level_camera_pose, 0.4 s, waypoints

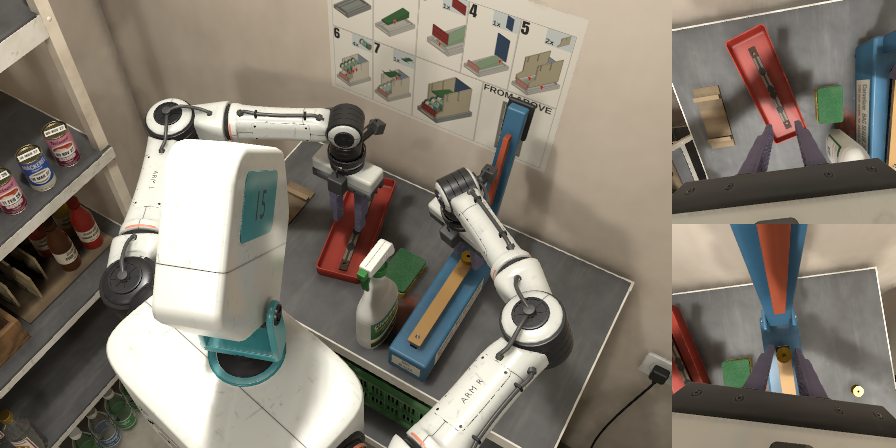R 217 1147 790, 19 97 16, 65 0 -76, 36. L -15 1123 869, 0 100 -1, 84 0 -55, 40. Camera 1253, -3 79 61, 100 4 0
R554787448519597516565500424036 L496781467500600499584500445040

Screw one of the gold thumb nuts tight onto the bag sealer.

R554787447499597525600500504036
